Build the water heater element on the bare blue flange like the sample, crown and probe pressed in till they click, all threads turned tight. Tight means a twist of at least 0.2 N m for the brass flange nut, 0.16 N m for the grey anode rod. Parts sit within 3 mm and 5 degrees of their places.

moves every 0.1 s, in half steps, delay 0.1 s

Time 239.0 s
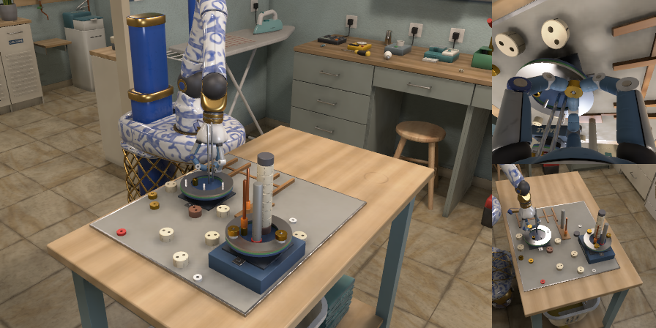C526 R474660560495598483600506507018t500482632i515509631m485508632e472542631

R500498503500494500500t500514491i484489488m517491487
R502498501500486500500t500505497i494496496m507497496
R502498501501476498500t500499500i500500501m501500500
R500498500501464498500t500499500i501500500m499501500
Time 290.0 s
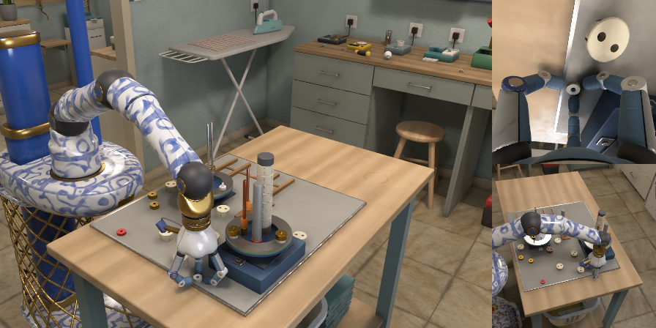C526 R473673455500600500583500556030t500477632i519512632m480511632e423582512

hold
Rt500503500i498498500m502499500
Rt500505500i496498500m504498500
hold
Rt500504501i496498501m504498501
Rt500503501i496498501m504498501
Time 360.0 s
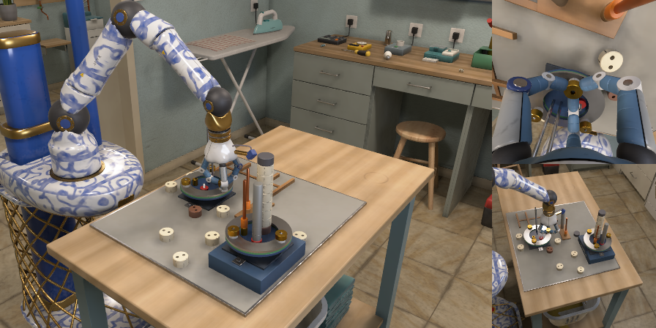C526 R484659537505600506421507439020t500482632i516508631m484508631e422552569

Rt500507496i491494494m509493493
R502498501497496500500t500502499i497498498m503498498
R502500501497476500500t500499500i501500500m499500500
R502500501497454500500i501500500m499501500
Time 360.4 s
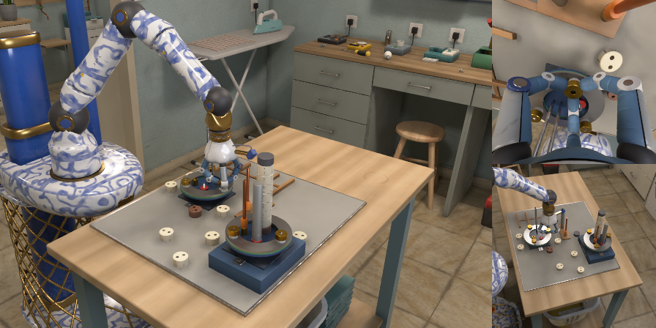C526 R484659537504600505426506434021t500481632i516509631m484509631e422552569

R500500500494438500500t500498500i502500500m498501500
R500500500494430500500t500497500i502501500m498501500
R501500498496426502500t500494500i505503500m496503500
R501500498496428502500
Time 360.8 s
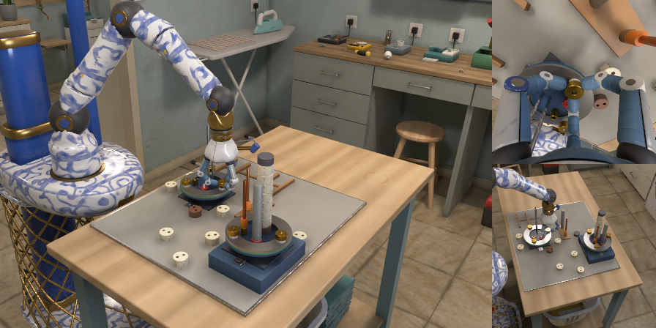C526 R484659537502600503461503408026t500479632i519509632m481510632e421552567

R501502498496436502500i503503501m497503501
R501500498496448502500
R500500497499470502500
hold
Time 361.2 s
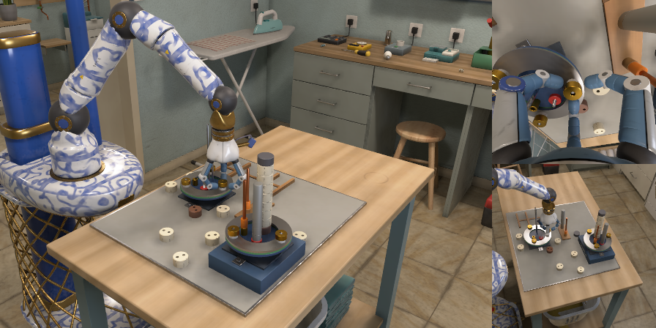C526 R484659537500600500505500400035t500474632i522513632m478513632e421552564

hold
hold
R500500487
R502500476
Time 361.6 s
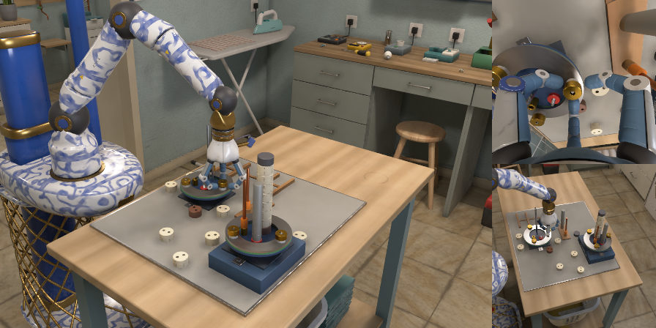C526 R484659536500600500505500400035t500474633i522513632m478513632e422552564

R519500474
R537500481
R537500500t500505498
R519500521t500505498
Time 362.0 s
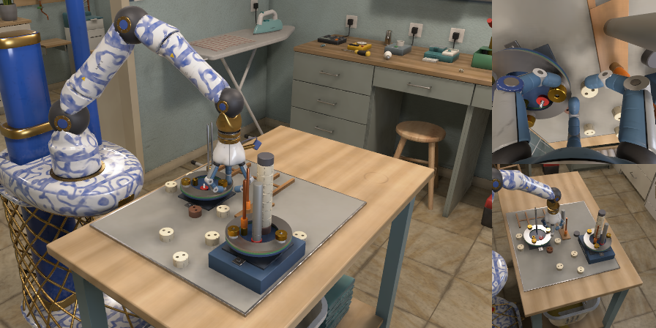C526 R490659533500600500505500400036t500473633i522513632m478513632e426556563

R493500533t500501500
R471500531
R459500515m499499500
R460498501t500499500m498497500
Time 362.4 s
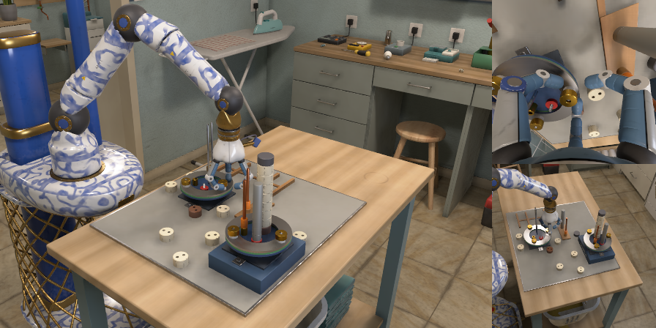C526 R487659538500600500505500400036t500475633i522513632m479518633e424554565

R481498479m499496500
R506500465
R527500471499500502500m500499500
R542500481
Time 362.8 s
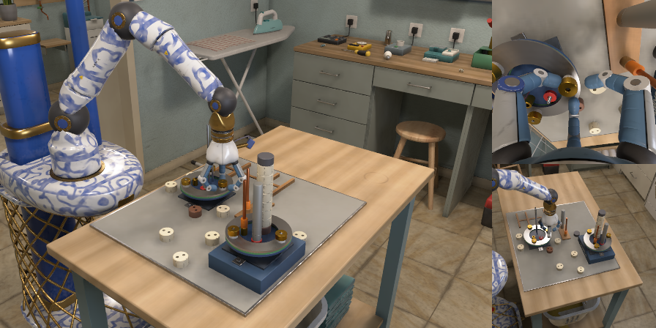C526 R485659534500600500505500400039t500470634i522513632m477513633e423553563

R537502500t500505499
R522500521t500505499
R494498535t500501500
R471500531
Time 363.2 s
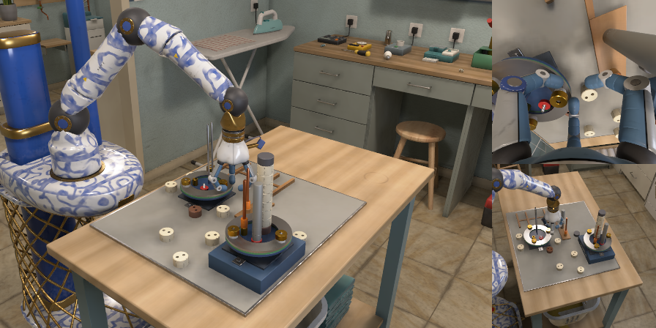C526 R490659536500600500505500400035t500475633i522513632m477513633e426556563

R459500515
R459500499m499497500
R480500480m500496499
R506500465
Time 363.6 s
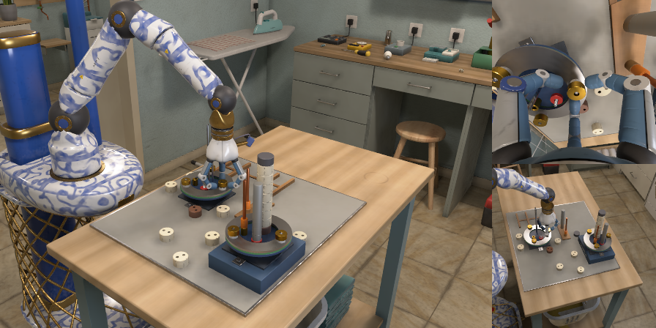C526 R483659537500600499505499400036t500474633i522513632m478514633e421552565

R527500471
R542498481
R537500500t500505498
R522500521t500505498
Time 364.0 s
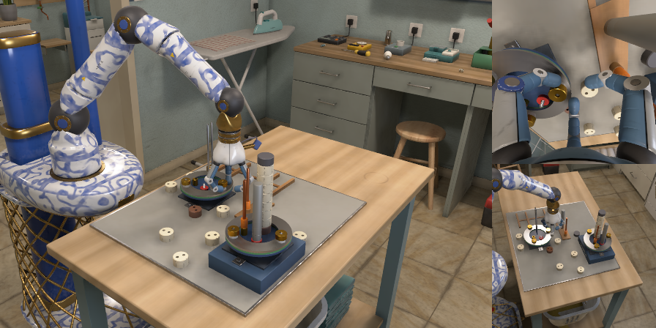C526 R490659533500600500505500400036t500473633i522513632m478513632e426556563

R493500533t500501499e495492522
R471500531e479482522
R459500515
R460500501m499497500
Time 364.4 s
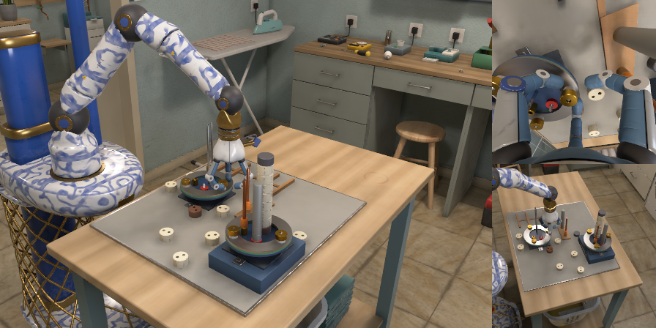C526 R485659538500600500505500400036t500475632i522513632m478516633e423553566

R480498480t500499501m499496500
R506498465
R529500469
R542500481
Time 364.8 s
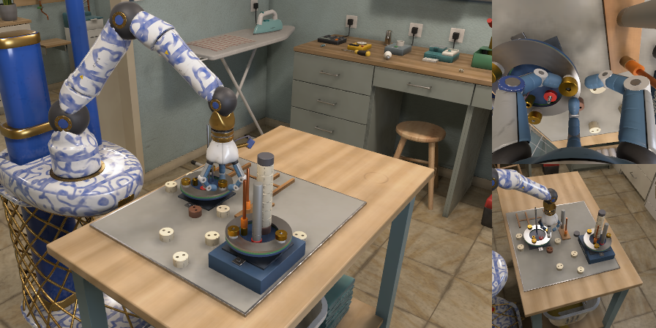C526 R486659534500600500505500400039t500470634i522513632m477513633e423553564

R537502500t500505498
R519502521t500504498
R494500535t500501499
R473498532
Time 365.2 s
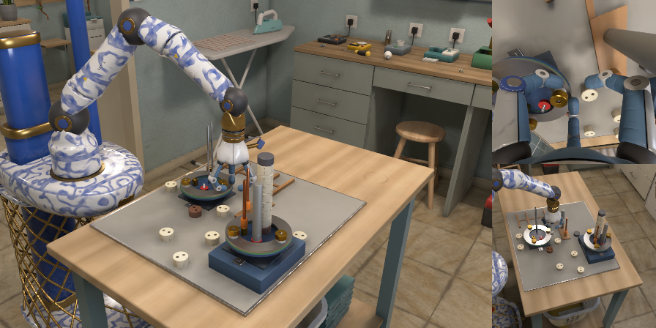C526 R490659537500600499505499400036t500474632i522513632m478514633e426555565

R459498515m500499500
R459500499m500496499
R480500480m500496499
R506500465
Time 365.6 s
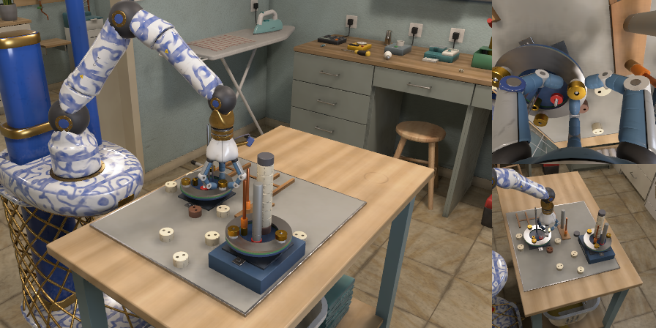C526 R483659537500600499505499400036t500474632i522513632m478514632e421552565

R529500469m500499500
R542500481
R537502500t500505499
R522500521t500504499
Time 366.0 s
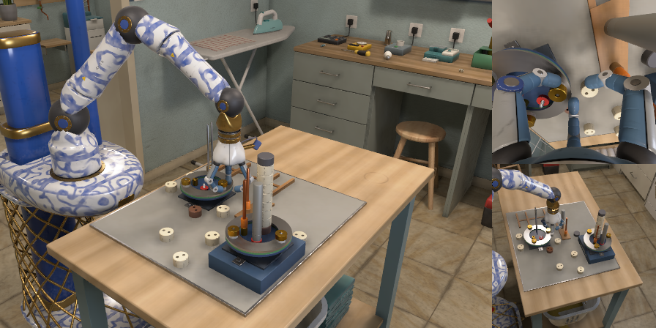C526 R490660533500600500505500400036t500473632i522513632m478513632e426556563

R494498535t500501500
R471498531
R459500515
R459500499m499497500
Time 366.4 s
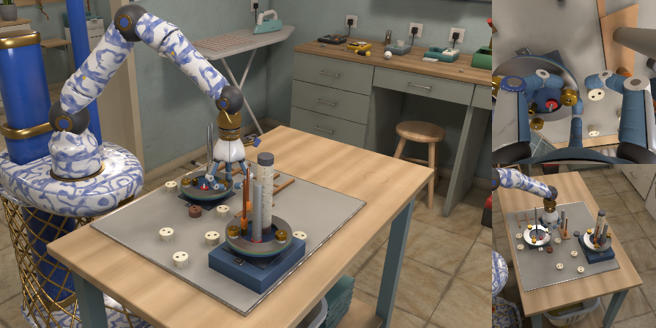C526 R485659538500600499505499400036t500475632i522513632m478517633e422553566

R480500480m499496499
R506500465
R527500471
R542498481
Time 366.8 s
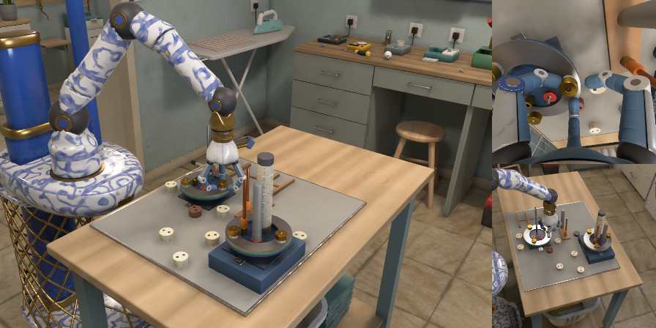C526 R485659534500600500505500400038t500470634i522513632m477513632e423553564

R537502500
R522500521t500504498
R494498535t500501499
R471500531t500499500
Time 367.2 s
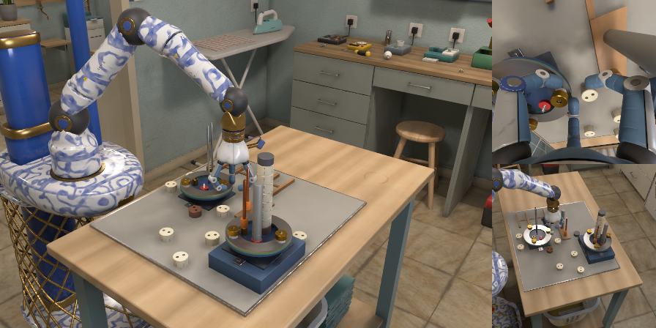C526 R490659536500600500505500400035t500475632i522513632m477513632e426556564

R464500512
R470500495m499496500
R484500491m500495500
Rm500499500
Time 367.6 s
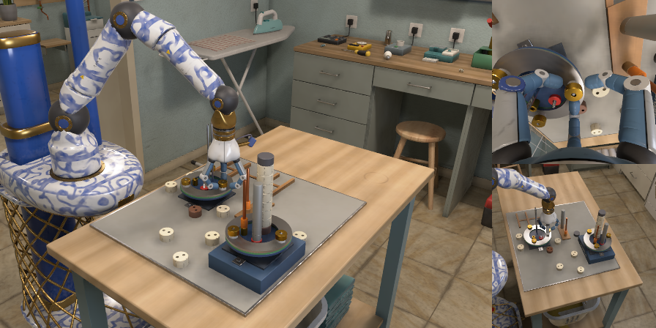C526 R484659537500600499505499400036t500474632i522513632m477514632e422552565

hold
Rt500501500
R500500497
R499500486
R502502473
